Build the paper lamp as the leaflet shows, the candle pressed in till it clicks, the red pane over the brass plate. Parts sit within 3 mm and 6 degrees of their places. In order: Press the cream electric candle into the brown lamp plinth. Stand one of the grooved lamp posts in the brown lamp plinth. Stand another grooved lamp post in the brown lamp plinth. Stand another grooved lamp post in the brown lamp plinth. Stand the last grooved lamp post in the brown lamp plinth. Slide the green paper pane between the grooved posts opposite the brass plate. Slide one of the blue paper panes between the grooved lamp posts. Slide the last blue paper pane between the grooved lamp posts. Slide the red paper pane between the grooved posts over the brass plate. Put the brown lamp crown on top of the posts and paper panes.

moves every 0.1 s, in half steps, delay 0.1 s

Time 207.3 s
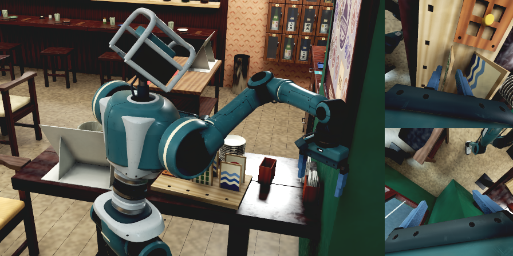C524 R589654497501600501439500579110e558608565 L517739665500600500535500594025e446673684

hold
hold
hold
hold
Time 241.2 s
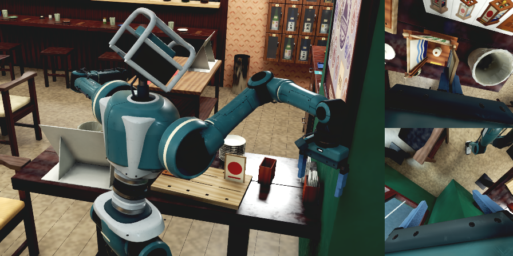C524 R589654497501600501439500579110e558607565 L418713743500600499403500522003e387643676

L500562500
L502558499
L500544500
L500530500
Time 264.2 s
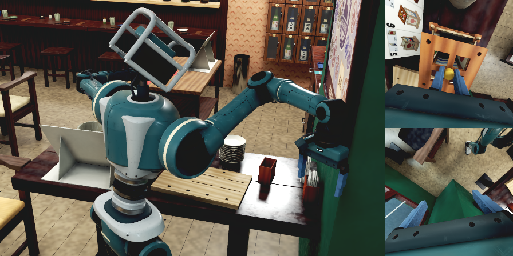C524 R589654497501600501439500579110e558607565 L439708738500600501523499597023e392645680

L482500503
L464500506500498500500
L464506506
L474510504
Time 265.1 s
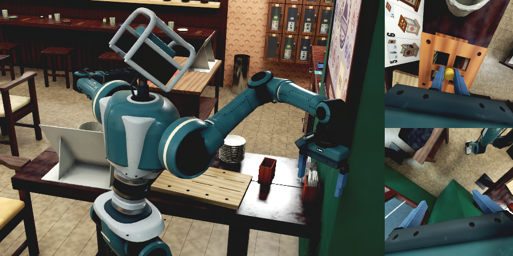C524 R589654497501600501439500579110e558607565 L431709740500600501522499598023e389644678

L500506500
L500508500
L501510502
L500510500
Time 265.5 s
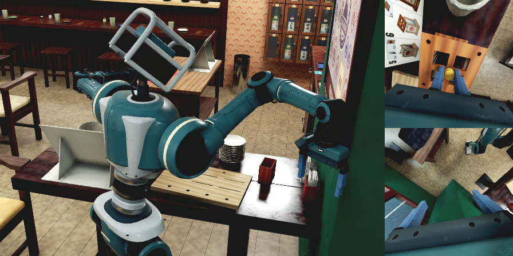C524 R589654497501600501439500579110e558607565 L431711740500600501522499598023e389644678

L500510500
L500508500
L502510499
L502510499
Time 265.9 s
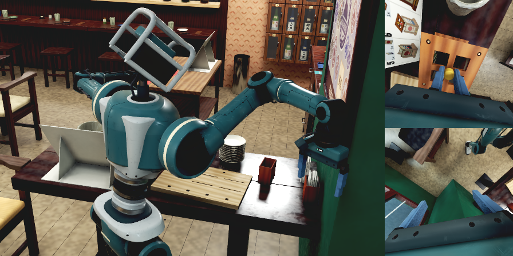C524 R589654497501600501439500579110e558607565 L431713740500600501522499598023e390644678

L500510500
L500506500
L500500500
hold
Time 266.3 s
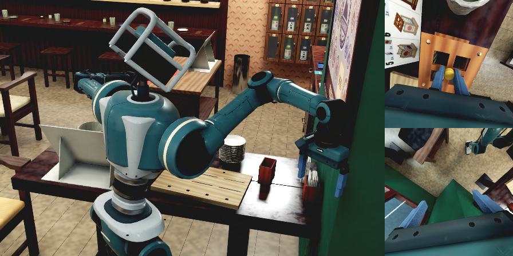C524 R589654497501600501439500579110e558607565 L431714740500600500522500598023e390645678

hold
hold
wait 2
L500500500500500500525
hold
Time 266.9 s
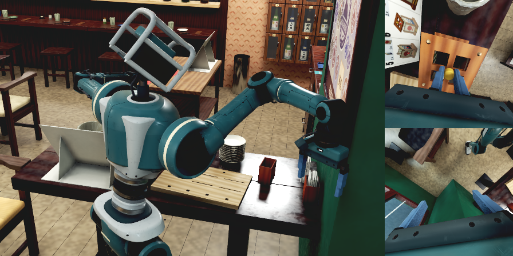C524 R589654497501600501439500579110e558607565 L431714740500600500522500598024e390645678

hold
hold
hold
hold
L500476500
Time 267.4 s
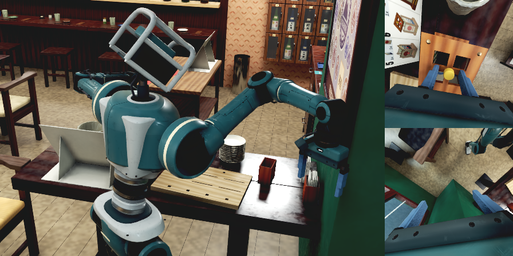C524 R589654497501600501439500579110e558607565 L431714740500600501522500598048e390645678

L500450496500500500532
L500434478
L499432455
L500452426
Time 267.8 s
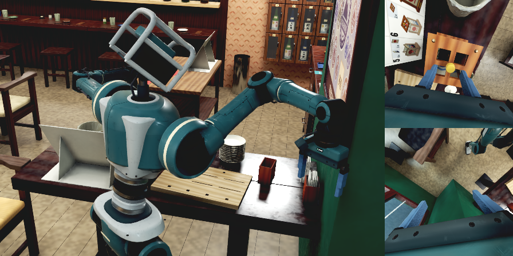C524 R589654497501600501439500579110e558607565 L431703736500600501522499598064e385641675

L501474407
L501486400
L501488407
L500490426
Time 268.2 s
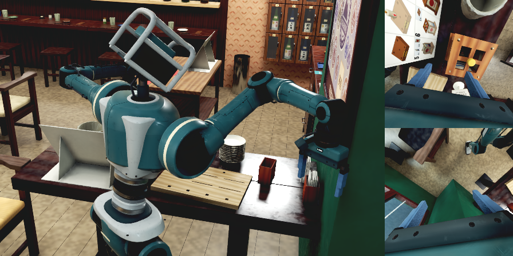C524 R589654497501600501439500579110e558607565 L431697719500600501522499598080e377635667

L499494451
L501498476
L501500493
hold
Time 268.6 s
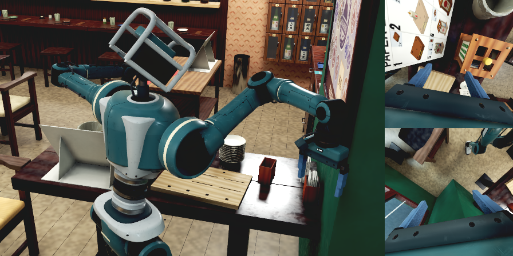C524 R589654497501600501439500579110e558607565 L431695707500600501522499598080e372632662

hold
hold
hold
hold
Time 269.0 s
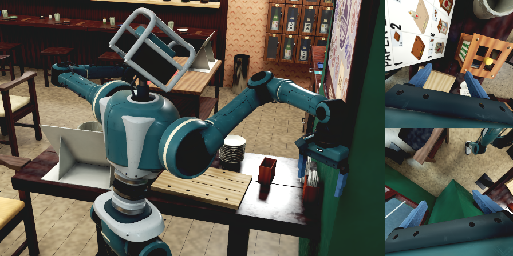C524 R589654497501600501438500579110e558607565 L431695707500600500522500598080e372632662

hold
hold
hold
hold
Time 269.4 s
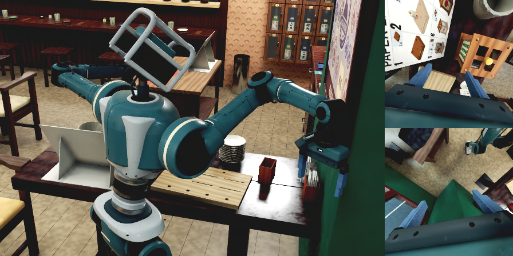C524 R589654497501600501439500579110e558607565 L431695707500600500522500598080e372632662

done
